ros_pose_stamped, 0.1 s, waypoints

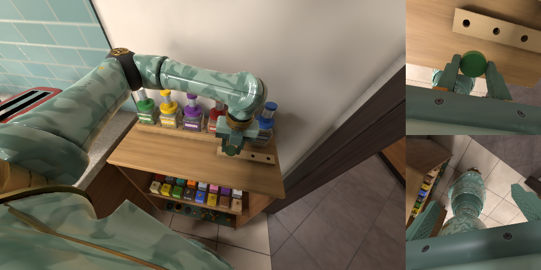R 299 -340 323, 0 -1 -100, -49 -87 1, 110. L 429 75 95, 0 0 -100, 28 -96 0, 38. Base. Head 27 48. Camera 147 36 464, 59 31 -74, 46 -89 0
right_pose: {position: {x: 0.2993, y: -0.3398, z: 0.3233}, orientation: {x: 0.968, y: -0.251, z: 0.002, w: 0.005}}
right_gripper: {position: 0.1100}
left_pose: {position: {x: 0.4286, y: 0.0751, z: 0.0953}, orientation: {x: 0.990, y: 0.141, z: 0.002, w: 0.002}}
left_gripper: {position: 0.0384}
base: {forward: 0.0000, left: 0.0000, turn_left: 0.000}
head: {pan: 0.477, tilt: 0.838}

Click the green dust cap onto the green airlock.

right_pose: {position: {x: 0.2993, y: -0.3393, z: 0.3235}, orientation: {x: 0.969, y: -0.247, z: 0.002, w: 0.006}}
left_pose: {position: {x: 0.4274, y: 0.1645, z: 0.1353}, orientation: {x: 0.990, y: 0.143, z: -0.001, w: 0.000}}
left_gripper: {position: 0.0285}
base: {forward: -0.0002, left: 0.0002, turn_left: -0.001}
head: {pan: 0.476, tilt: 0.838}
